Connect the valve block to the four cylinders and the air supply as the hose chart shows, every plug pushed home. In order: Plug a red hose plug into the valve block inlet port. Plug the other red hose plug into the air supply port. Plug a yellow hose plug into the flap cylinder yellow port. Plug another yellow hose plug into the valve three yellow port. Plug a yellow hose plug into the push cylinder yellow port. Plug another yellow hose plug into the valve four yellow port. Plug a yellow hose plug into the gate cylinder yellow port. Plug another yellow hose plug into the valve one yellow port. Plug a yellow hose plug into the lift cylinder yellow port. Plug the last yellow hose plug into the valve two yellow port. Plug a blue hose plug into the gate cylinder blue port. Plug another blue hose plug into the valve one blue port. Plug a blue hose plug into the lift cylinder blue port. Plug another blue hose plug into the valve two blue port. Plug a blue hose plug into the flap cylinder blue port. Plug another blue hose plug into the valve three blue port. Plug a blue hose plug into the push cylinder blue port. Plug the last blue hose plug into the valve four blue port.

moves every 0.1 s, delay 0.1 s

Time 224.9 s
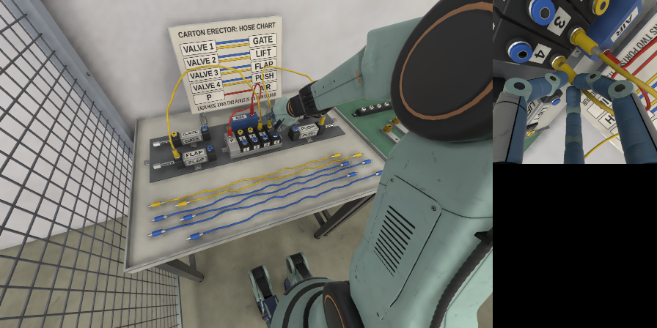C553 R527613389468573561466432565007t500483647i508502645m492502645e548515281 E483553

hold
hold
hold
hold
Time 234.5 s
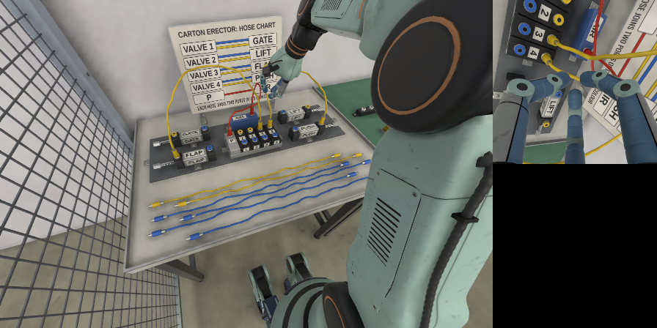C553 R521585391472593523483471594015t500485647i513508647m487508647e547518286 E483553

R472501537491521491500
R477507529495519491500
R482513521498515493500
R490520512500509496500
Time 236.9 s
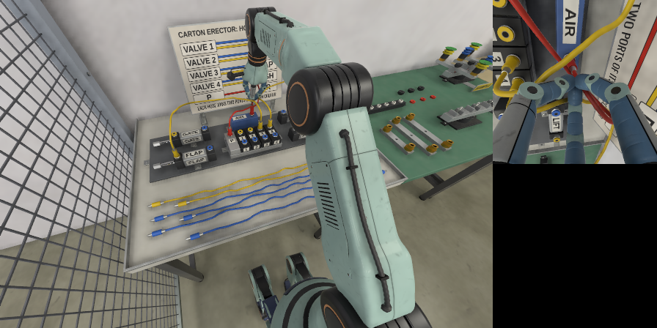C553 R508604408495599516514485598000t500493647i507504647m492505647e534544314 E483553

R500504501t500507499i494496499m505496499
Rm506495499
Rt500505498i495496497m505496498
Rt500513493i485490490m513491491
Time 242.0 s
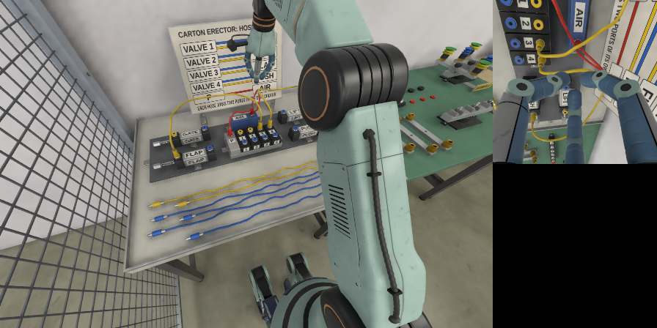C553 R511578399495598517514484598015t500485646i513508647m486508647e536535307 E483553

R502494490500502502500
R505487477500505505500
R508478463500508508500
R509474454499509510500
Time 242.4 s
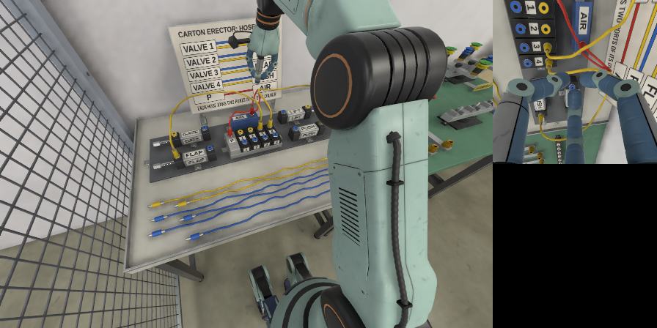C553 R512574393491598517519485597015t500485646i513508647m486508647e538529301 E483553

R509471448499510511500
R509470446500511512500
R506470444500511513500
R501473444500510513500
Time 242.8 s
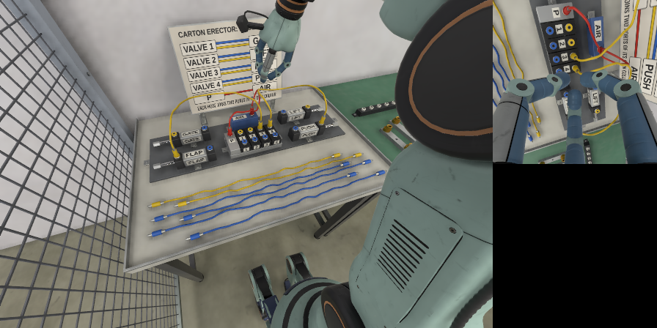C553 R516562370477595520537489592015t500485646i513508647m486508647e545513276 E483553

R493476445501508513500
R485480446501506514500
R474486449500504515500
R465492455498501515500
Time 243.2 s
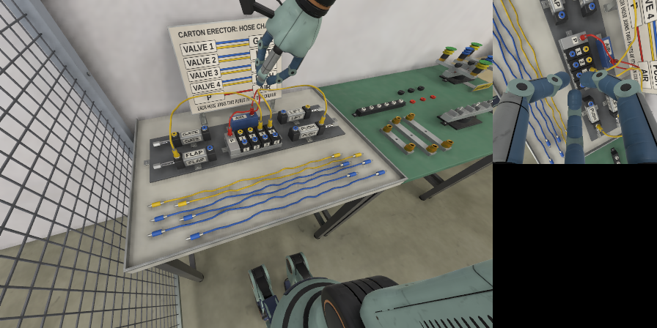C553 R511552347460588526549496587015t500485646i513508647m486508647e550506248 E483553

R456499462495498515500
R450504469493497515500
R446510476490496514500
R444516479488496513500
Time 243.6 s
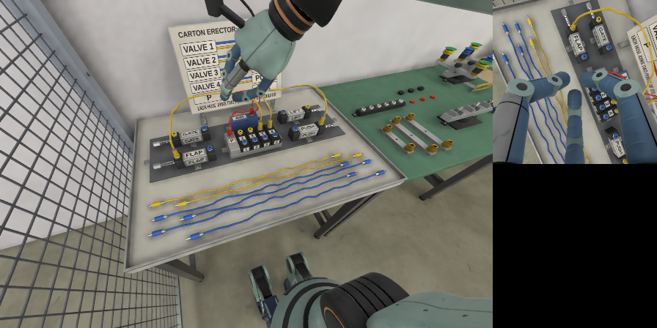C553 R491552331442579520547513587015t500485646i513508647m486508647e556506236 E483553

R445523483485497512500
R448527484484499510500
R450534485482501508500
R454539487482502506500
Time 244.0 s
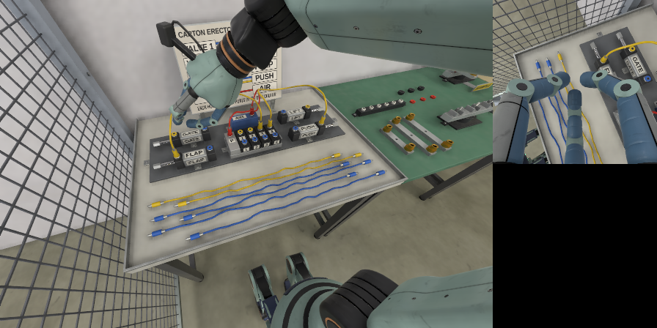C553 R468562322430572502542538582015t500485646i513508647m486508647e556506245 E483553

R459546489481504503500
R464551490480506501500
R470554492480508499500
R474558494480510498500
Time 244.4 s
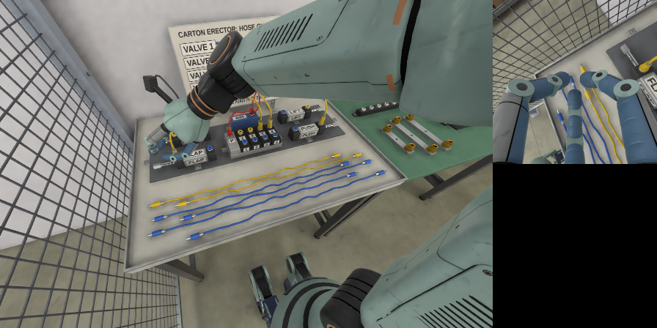C553 R451582317428568487546561565015t500485646i513508647m486508647e548508259 E483553

R478560495481512496500
R481561495482513495500
R483558496483512495500
R485556496485510496500
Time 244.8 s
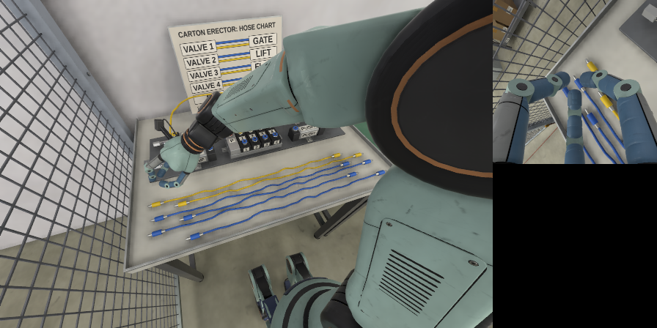C553 R442607314429568481560572536015t500485646i513508647m486508647e537513272 E483553

R486548496490507497500
R488538496495504498500
R491527497
R494518498
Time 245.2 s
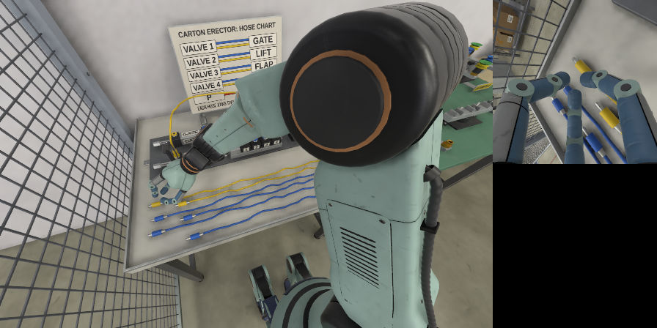C553 R437627312431568478565573520015t500485646i513508647m486508647e526521283 E483553

R497509499
R499503500
hold
hold
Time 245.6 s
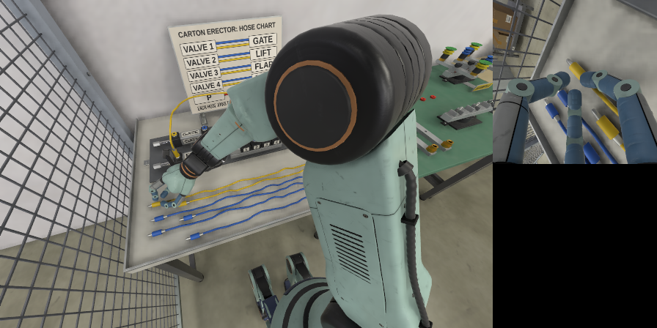C553 R436630312430568478565573521015t500485646i513508647m486508647e523523285 E483553

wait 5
R496503500
R493506500500499500500
R494507499
R497507499
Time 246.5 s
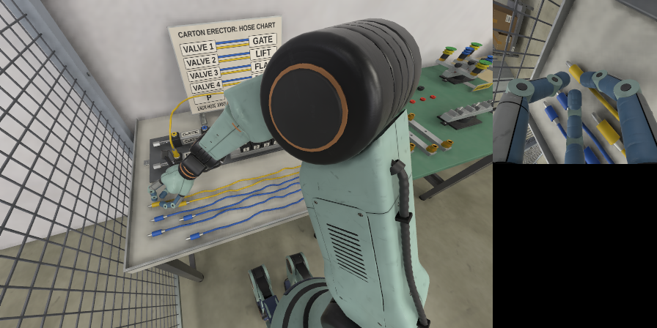C553 R434631312431568478565573521015t500485646i513508647m486508647e521524286 E483553

R499507500
R500507501
R500506500
R500505500
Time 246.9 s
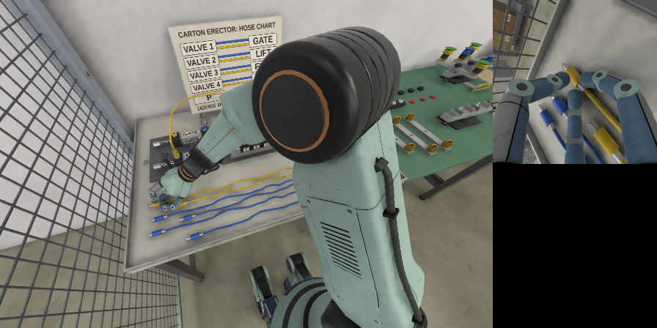C553 R433634312431568477565573521015t500485646i513508647m486508647e520526287 E483553

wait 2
R500501500
Rm501501500
Rt500498500i491495498m510496498
Ri485492492m515493492
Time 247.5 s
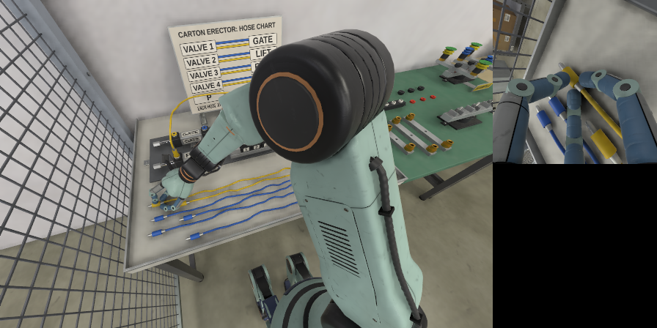C553 R433636312431568477565573521014t500485646i513507646m486507646e519526288 E483553

Rm514493493
Ri488496493m512497494
Ri489499495m511500495
Ri489500495
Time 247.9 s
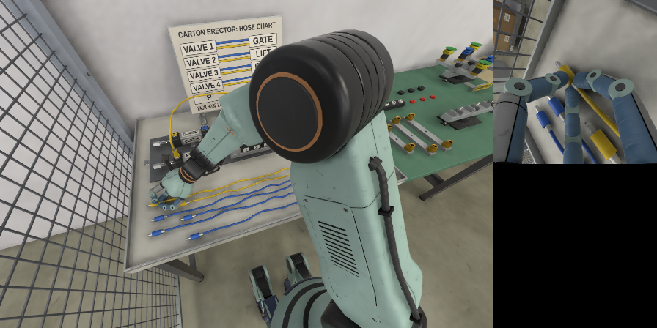C553 R433636312431568478565573521009t500483647i510502645m490502645e519526288 E483553

hold
hold
Rm511499495
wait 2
R500495500
R500490500
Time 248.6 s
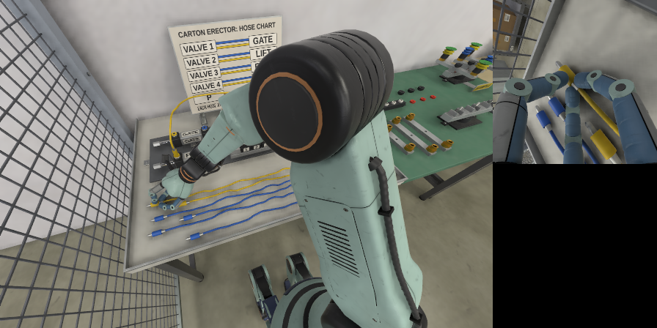C553 R433636312431568478565573521009t500483646i510502645m490502645e519526288 E483553

R500483502502499499500
R500477505504498498500
R499471510509497495500
R498467515515496492500
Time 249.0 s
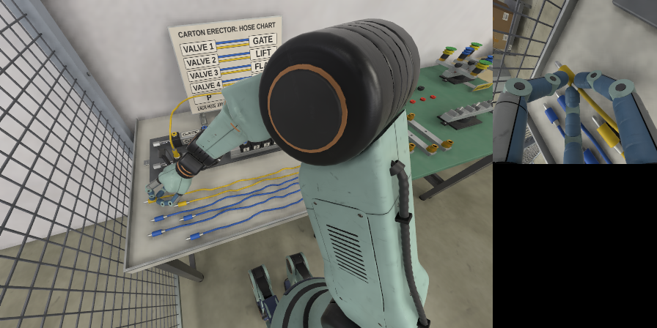C553 R433629313432570479566571524009t500483646i510502645m490502645e522523285 E483553

R498463519519495490500
R498462523521494489500
R497461525523493488500
R497462524523493487500
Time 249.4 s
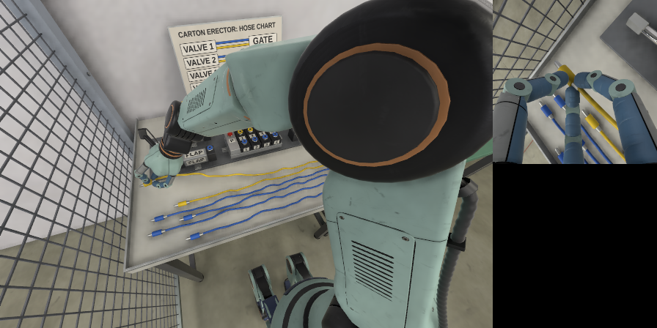C553 R433614321443582494572553546009t500483646i510502645m490502645e526518277 E483553

R498461524522493486500
R498462524520492485500
R498464525519492483500
R497467525519492482500
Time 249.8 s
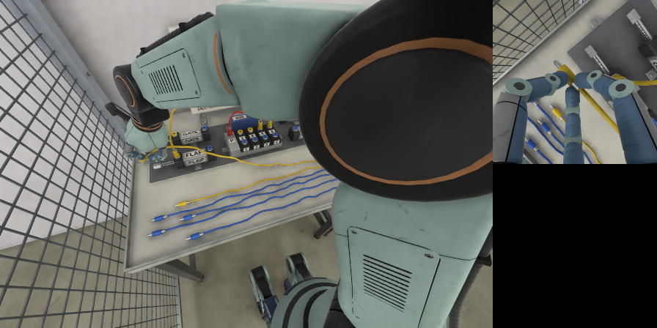C553 R432597332460590516572520566009t500483646i510503645m490502645e526517274 E483553

R497474527518492481500
R498486529517492481500
R497502532516492480500
R496514535514492478500
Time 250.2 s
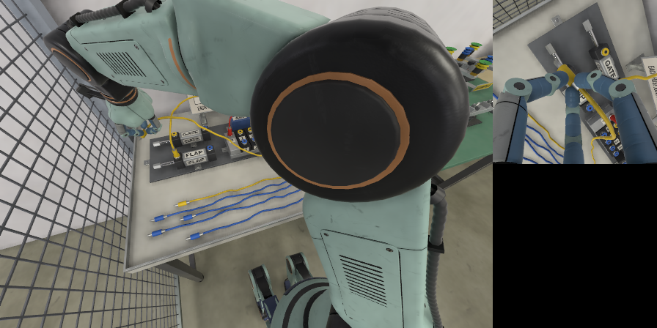C553 R432586345481591537564483575009t500483646i510503645m490502645e518521276 E483553

R496521537513492477500
R497525538512492476500
R498526537511493477500
R498527535511494479500
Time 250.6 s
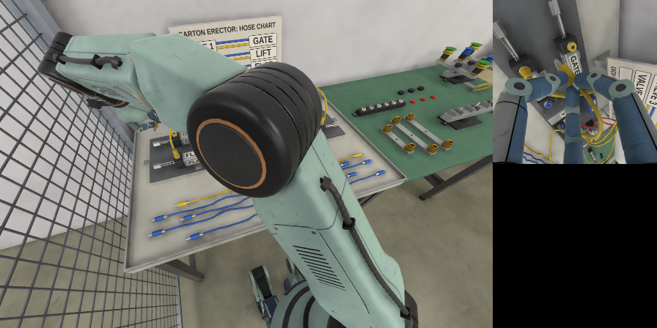C553 R431592361504584553543450575009t500483647i510503645m490502645e503533283 E483553

R499526529508495484500
R500525522506496489500
R502521514503498494500
R502517508501499497500
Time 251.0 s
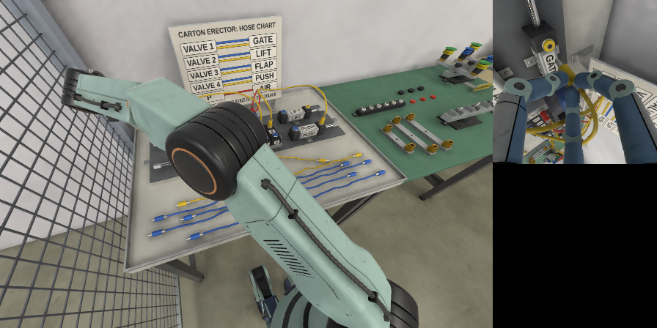C553 R431602374519574564524433570009t500483647i510503645m490502645e493547288 E483553

R501509504
hold
hold
hold
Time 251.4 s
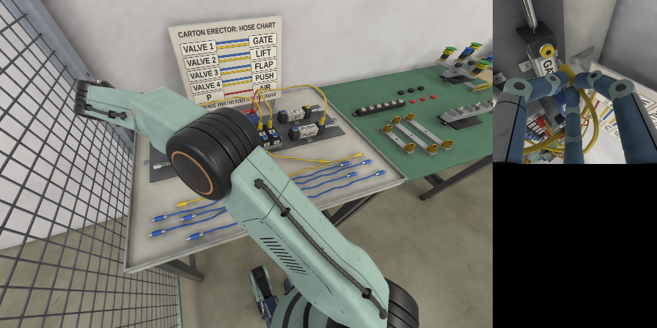C553 R431607377520573565522432570009t500483647i510503645m490502645e491549289 E483553

hold
hold
hold
hold
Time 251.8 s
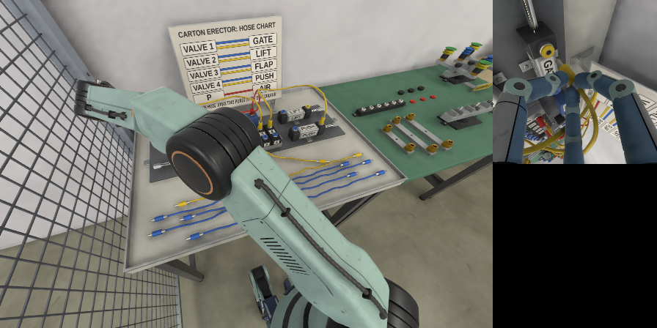C553 R431607377520573565522432570009t500483647i510503645m490502645e491549289 E483553

hold
hold
hold
R500502499501498498500
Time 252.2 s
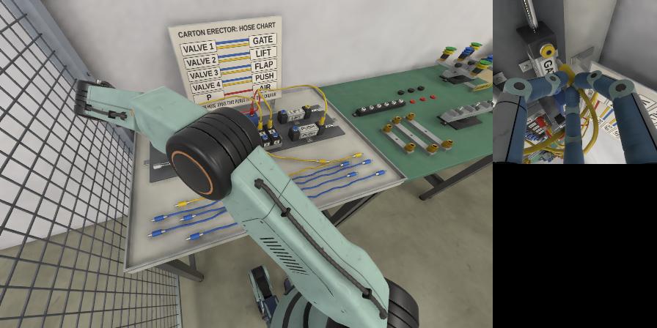C553 R431607377520573565522432570009t500483647i510503645m490502645e491549289 E483553

R499505498502497496500
R498506498502496495500
R498506499502496495500
R499506499501496496500
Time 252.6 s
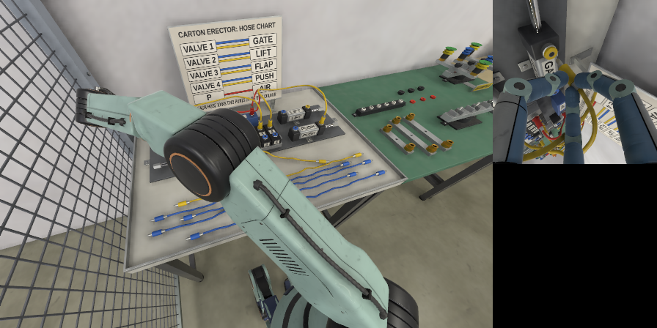C553 R431609376521571568515429569009t500483647i510503645m490502645e491549289 E483553

R499505499501497497500
R499505499501498498500
R500506499
R500505500
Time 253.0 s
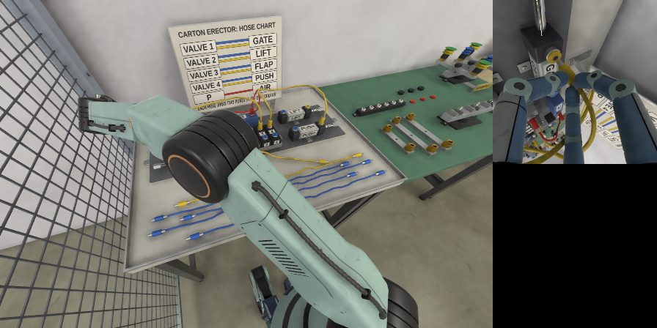C553 R431611376521569570509428569009t500483647i510503645m490502645e490549289 E483553

R500504500
R500505499
R500505499
R499506499
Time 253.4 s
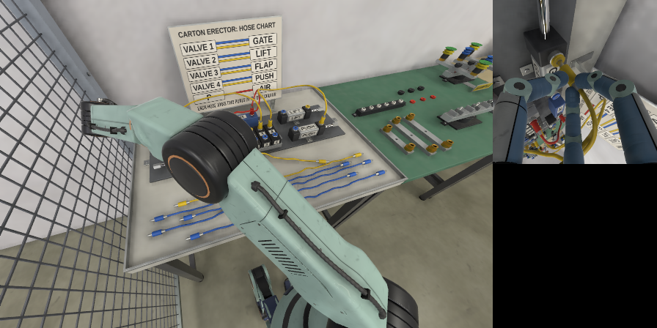C553 R431613376521569570509428568009t500483647i509504645m490503645e490550289 E483553

R499507499
R499508499
R500507500
hold
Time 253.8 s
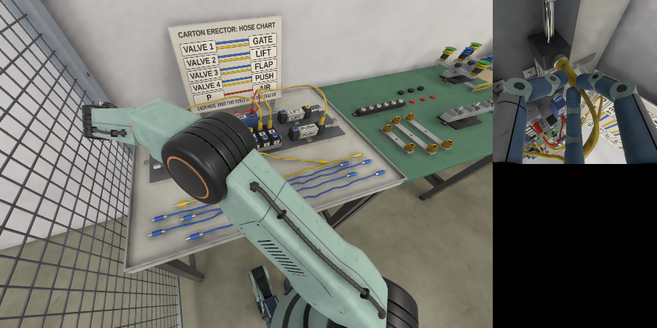C553 R430615375521568570509428568010t500483647i509505645m490504646e490550289 E483553

hold
hold
R499507501
R498511501
R498514500
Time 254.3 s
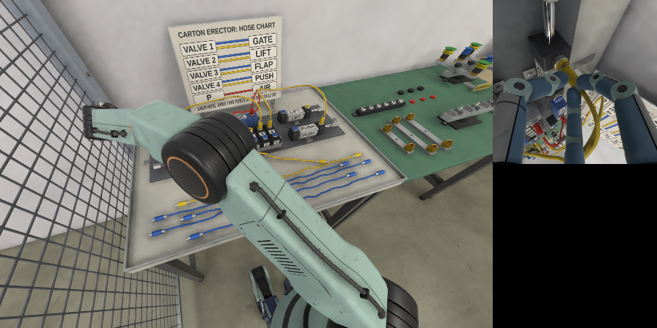C553 R430615375521568570509427568011t500483647i509507645m489505646e490550289 E483553

R498515499m512495494
R498517499m512494494
R499519499
R499515499
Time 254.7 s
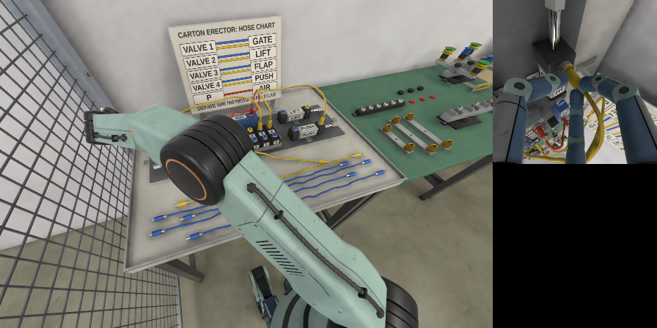C553 R430618375521568570509427568015t500483647i508511645m489510646e488552289 E483553

Rm511491495
hold
hold
R500506504
R500498506
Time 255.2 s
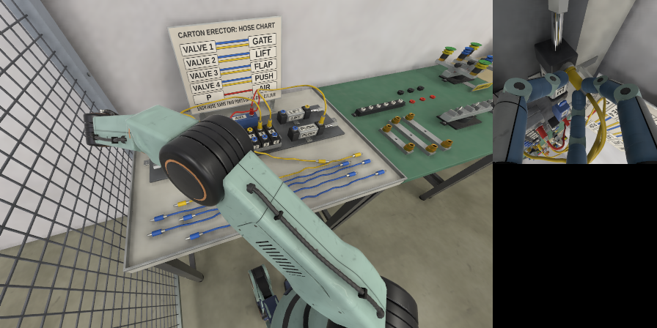C553 R429618375521567571509427567017t500483647i508513646m488512647e488552289 E483553

R501492506
R501489504i491494495
R500491502i491499496m510499496
R500494501i493503497m508501497
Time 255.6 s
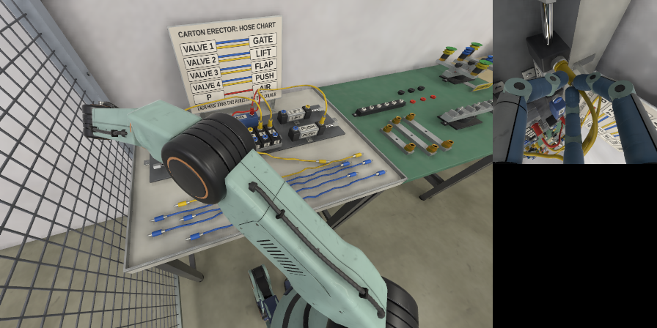C553 R430614376521569569509428569007t500483647i507502644m490502645e490551289 E483553

Rm507501498
Ri494501497
Rt500502500i508505503m495507502
R499498498i510506504m494508502
R498496496i511506504m494509502
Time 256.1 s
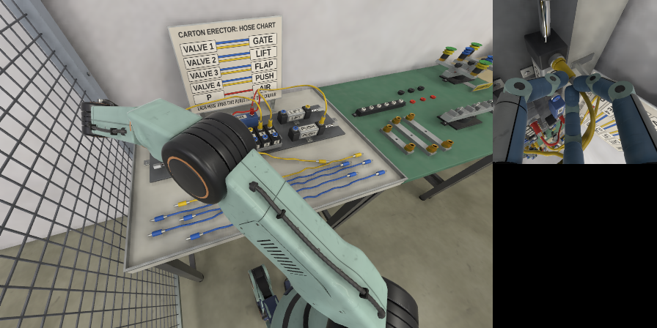C553 R430614376521569569509428569006t500483647i507504644m491501645e490551289 E483553

R497494491i504502501m496508501
R496490485i499500500
R496482479i498499500m500501500
R496475475m501497500
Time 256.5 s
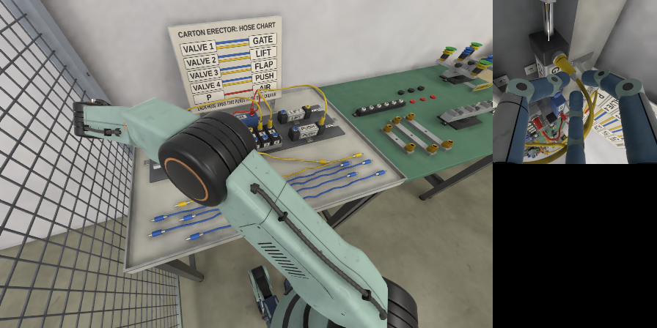C553 R429611372521569570509428568018t500485647i515509647m485511647e490549287 E483553

R499464473m502496500
R503455472499500499500
R509450471498499496500
R513449469496497493500
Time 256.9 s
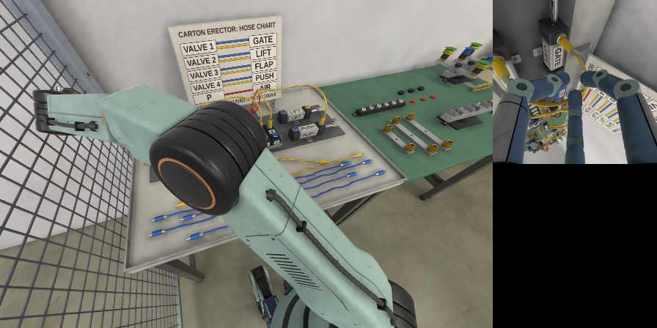C553 R429596361521569569509428569016t500485647i514508647m486508647e493540280 E483553

R518452466493495489500
R522455464491493486500
R525457463490492484500
R528459463489492483500
